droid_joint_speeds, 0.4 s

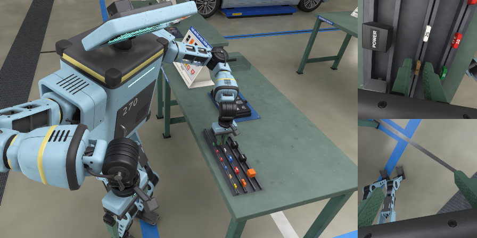R joints -2 114 20 114 112 -84 30, 372 -425 332, 0 0 -100, 0 -100 0, 110. L joints 82 51 -96 108 69 -72 14, 408 252 34, 0 0 -100, -73 -69 0, 19. Torso joints 491. Base. Camera 633 -694 952, -34 69 -64, 88 47 4

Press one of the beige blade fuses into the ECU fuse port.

[0.00, 0.00, 0.00, 0.00, 0.00, 0.00, 0.00, 0.00, 0.00, -0.01, 0.00, -0.01, 0.00, 0.00, -0.01, 0.98, 0.000, 0.000, 0.000, 0.000]
